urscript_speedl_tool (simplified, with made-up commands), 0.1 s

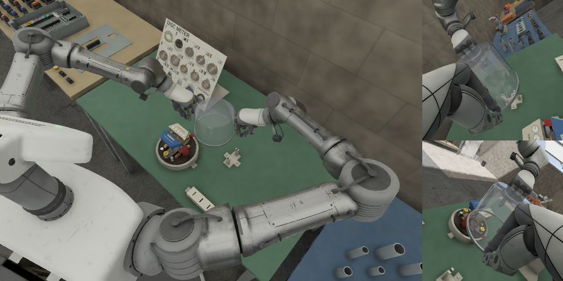R 111 813 550, -18 98 7, -91 -19 36, 0, tips 17 40 134, 20 52 135, 8 44 69, -11 45 65. L -83 812 625, 17 98 -6, -92 19 34, 0, tips 17 -40 134, 20 -53 135, 7 -44 69, -11 -45 65. Base. Camera 1044, 0 84 54, 100 -1 0

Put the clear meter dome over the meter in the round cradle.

right: speedl(in_tool([0.000, 0.000, 0.000, 0.00, 0.00, 0.00]), a=5)
right: rq_move(255)
right: set_thumb([0.000, 0.000, 0.000])
right: set_index([0.000, 0.000, 0.000])
right: set_middle([0.000, 0.000, 0.000])
right: set_ring([0.000, 0.000, 0.000])
left: speedl(in_tool([0.000, 0.000, 0.000, 0.00, 0.00, 0.00]), a=5)
left: rq_move(254)
left: set_thumb([0.000, 0.000, 0.000])
left: set_index([0.000, 0.000, 0.000])
left: set_middle([0.000, 0.000, 0.000])
left: set_ring([0.000, 0.000, 0.000])
set_base([0.000, 0.000, 0.00])
